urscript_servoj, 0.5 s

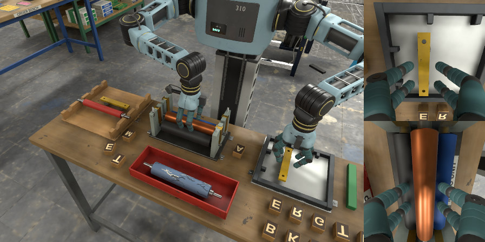R joints 82 16 -90 89 -98 88 72, 454 2 892, 0 0 -100, -100 -2 0, 44, tips 19 -31 130, 19 30 131, -19 30 131, -19 -31 131. L joints 68 71 -76 105 -99 85 125, 450 342 878, 0 0 -100, -2 100 0, 34, tips 19 25 131, 19 -25 131, -19 -25 131, -19 25 131. Torso joints 679. Base. Camera 1025 273 1469, -65 -35 -67, -46 89 -1
servoj([1.4332, 0.2733, -1.5730, 1.5536, -1.7018, 1.5294, 1.2603]) # right
rq_move(154) # right
set_thumb([0.019, -0.031, 0.130]) # right
set_index([0.019, 0.030, 0.131]) # right
set_middle([-0.019, 0.030, 0.131]) # right
set_ring([-0.019, -0.031, 0.131]) # right
servoj([1.1816, 1.2343, -1.3213, 1.8357, -1.7284, 1.4883, 2.1849]) # left
rq_move(178) # left
set_thumb([0.019, 0.025, 0.131]) # left
set_index([0.019, -0.025, 0.131]) # left
set_middle([-0.019, -0.025, 0.131]) # left
set_ring([-0.019, 0.025, 0.131]) # left
set_torso([0.679])
set_base([0.000, 0.000, 0.0000])

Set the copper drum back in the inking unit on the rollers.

servoj([1.4422, 0.2731, -1.5675, 1.5588, -1.6943, 1.5407, 1.2636]) # right
rq_move(146) # right
set_thumb([0.019, -0.031, 0.131]) # right
set_index([0.019, 0.032, 0.131]) # right
set_middle([-0.019, 0.032, 0.131]) # right
set_ring([-0.019, -0.032, 0.132]) # right
set_thumb([0.018, 0.025, 0.131]) # left
set_ring([-0.019, 0.024, 0.131]) # left
